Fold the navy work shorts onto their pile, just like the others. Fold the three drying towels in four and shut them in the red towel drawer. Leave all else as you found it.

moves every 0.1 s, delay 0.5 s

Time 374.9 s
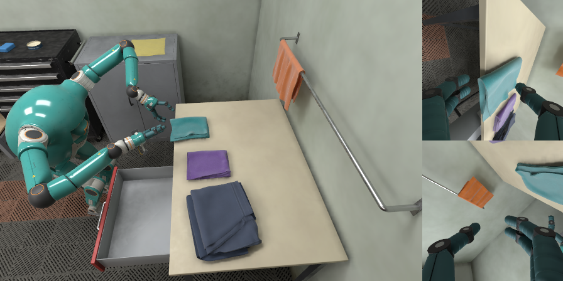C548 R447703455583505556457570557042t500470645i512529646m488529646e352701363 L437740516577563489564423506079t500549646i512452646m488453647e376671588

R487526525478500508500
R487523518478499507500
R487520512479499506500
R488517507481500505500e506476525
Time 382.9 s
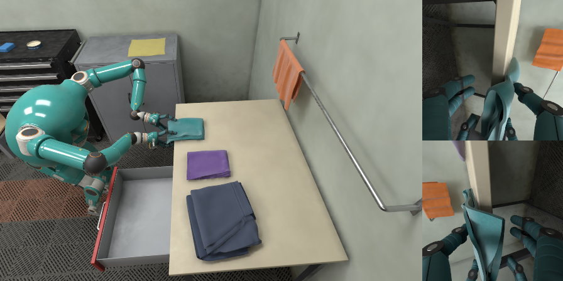C548 R447756482592529525471596497064t500456646i512537647m488537646e378708401 L444757511595529491530405503063t500543646i512463646m488462646e389693575

R500496500500500503500t500505500i500495500m500495500 L501496500500500503500t500495500i500505500m500505500
R500496500499500503500t500505500i500495500m500495500 L500496500499500503500t500494500i500505500m500505500
R500497500499500504500t500506500i500495500m500495500 L500496499499501504500t500494500i500505500m500505500
R501496500500500504500t500506499i500495500m500495500 L500496500500501504500t500494499i500505500m500505500
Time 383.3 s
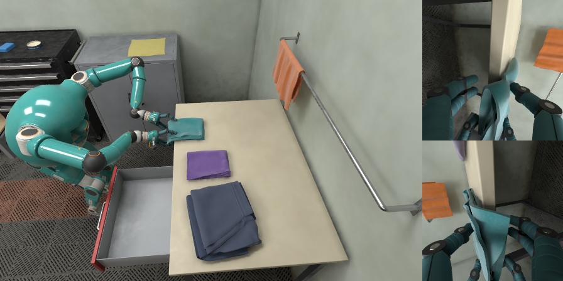C548 R448754482592531525468595497053t500461646i512532647m488531647e378706401 L444755511594533491533406503051t500537646i512468646m488468646e389690576

R501496500500500504500t500506499i500495500m500495500 L501496500500500505500t500494499i500505500m500505500
R501496500499500505500t500506500i500495500m500495500 L501496500500500505500t500494500i500505500m500505500
R501496500499500506500t500505500i500495500m500495500 L501496500499500506500i500505500m500505500
R501496500499500506500t500505500i500495500m500495500 L500496501499500507500t500495500i500505500m500505500
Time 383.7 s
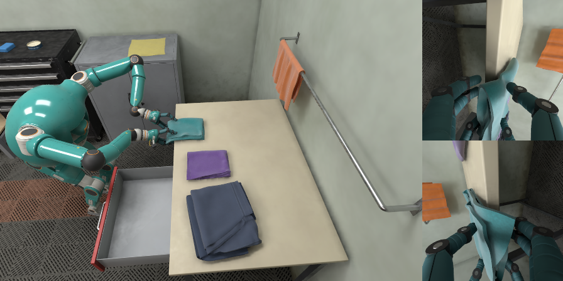C548 R448753482590535525464593497042t500467646i512526647m488525647e378703401 L444754511592537490537407504040t500531646i512474646m488474646e387688578

R500495500500500507500t500506500i500499500m500495500 L500494501500500508500t500495500i500505500m500505500
R500493500500500507500i500499499m500495500 L500493499500500508500t500494500i500505500m500505500
R499493500499500506500t500506500m500495500 L500494499499500505500t500495500i500505500m500505500
R499494500499500505500t500506500m500495500 L500496500t500494500i500505500m500505500
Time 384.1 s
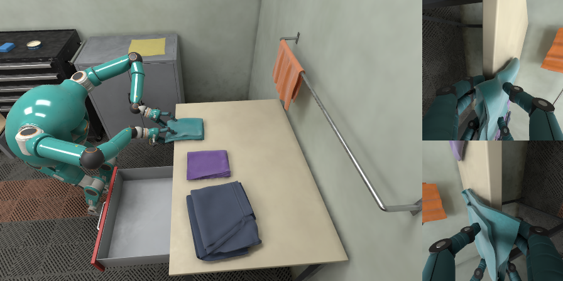C548 R448751482587543525457590496029t500474646i512521647m488519647e378699401 L444752511589545490545411504026t500524646i512481646m488480647e386684579

R500496500t500506500m500495500 L500496501t500494500i500505500m500505500
R501496500t500506500m500494500 L501495500t500494500i500501500m500506500
R500497500500500501500t500507499m500494500 L501496500t500493499m500506499
R500497500t500508499m500493499 L501498500t500492499i500500499m500507499
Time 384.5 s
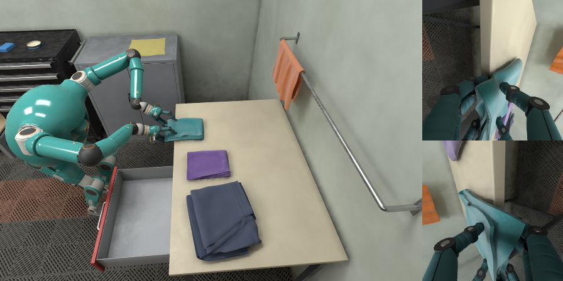C548 R448749482583550525449586496022t500479646i512520647m488514647e378693401 L444750511584553490553416504016t500519646i512486647m488485647e384680580

Rt500508499m500493499 Lt500497498m500507499
Rt500507497i500497499m500494497 Lt500492497i500506499m500506498
Rt500516493i500489497m500486494 Lt500483492i500513495m500513494
Rt500524487i500483494m500480490 Lt500474487i500518492m500518490
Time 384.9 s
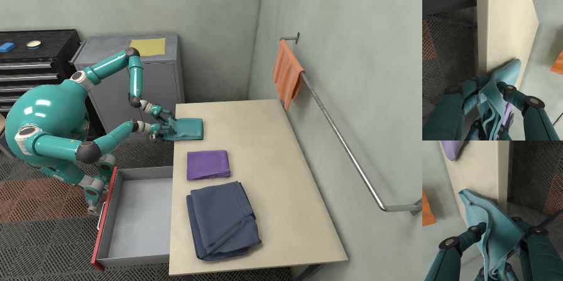C548 R448747482581553524446584495015t500483647i512520647m488510647e377691401 L445748511584553489554416505010t500515647i512488647m488489648e383679581

Rt500526486i500483494m500478490 Lt500473486i500519492m500520490
Lt500474486i500518492
hold
hold
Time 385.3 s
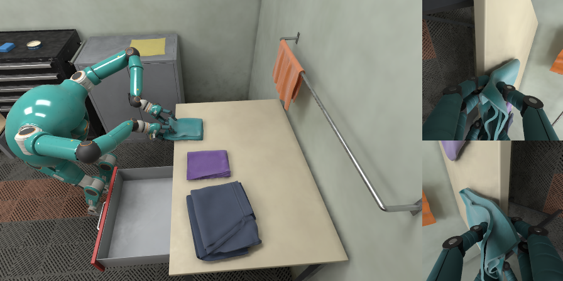C548 R448747482581554524446584495011t500486647i512519646m488509648e377691402 L445748511584553489554416505008t500514647i512488647m488490648e383679581

hold
R501493499500500502500 L500492500500500502500e497490499
R501485499500500504500 L500484500500500505500
R502476500500500506500 L501476501499500507500
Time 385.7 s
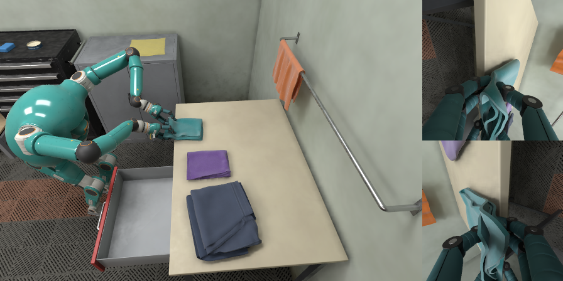C548 R448747482581554524446584495005t500488646i512511644m488508647e377691402 L445748511584553489554416505005t500513646i512490646m488491647e383679581

R503472500499501509500 L503471501499500508500
R505469500499501510500 L505468501499500509500
R506469500499500510500e495473508 L506469501499500510500
R507469500499500510500 L507469501499500510500
R507469500499500510500 L507468500499500510500
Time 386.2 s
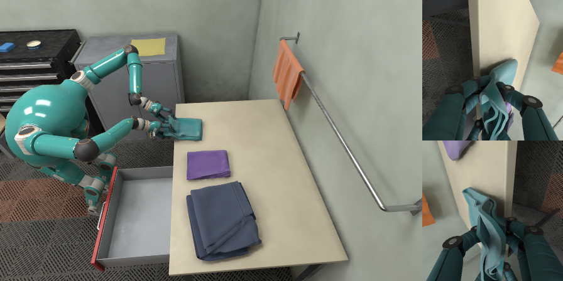C548 R448741482578558524441581495005t500488646i512511644m488508647e377686402 L445743511580558489559420505005t500512646i512490646m488491647e381674582

R507470500499500511500m500478489 L506469501499500511500
R506469501499500511500 L506469501499500511500e498494497
R504470501499500510500 L504469501499500511500e500496496
R503469500499500510500 L501470500499500511500
